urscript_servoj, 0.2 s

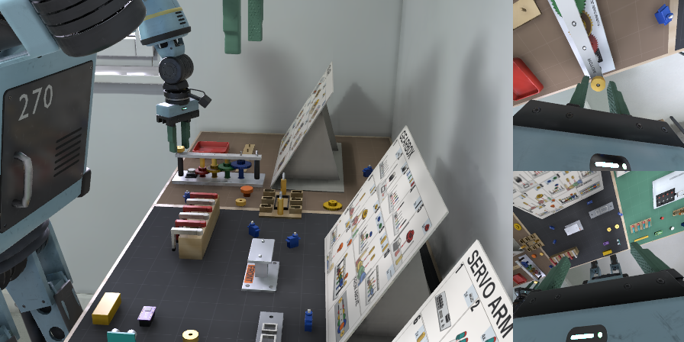R joints 115 14 -69 85 -78 115 -104, 430 -43 479, 0 0 -100, 0 -100 0, 110. L joints 22 119 -84 121 86 -17 -18, 83 579 97, -1 1 -100, -43 -90 0, 34. Torso joints 503. Base. Camera 650 -871 600, -22 91 -35, 97 24 0
servoj([2.0025, 0.2418, -1.2100, 1.4818, -1.3581, 1.9986, -1.8130]) # right
rq_move(0) # right
servoj([0.3907, 2.0793, -1.4590, 2.1076, 1.5018, -0.3011, -0.3199]) # left
rq_move(176) # left
set_torso([0.503])
set_base([0.000, 0.000, 0.0000])

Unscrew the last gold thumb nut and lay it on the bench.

servoj([2.0071, 0.2412, -1.2079, 1.4820, -1.3569, 2.0006, -1.8114]) # right
servoj([0.3814, 2.0816, -1.4489, 2.1033, 1.5364, -0.2993, -0.8210]) # left
set_torso([0.502])
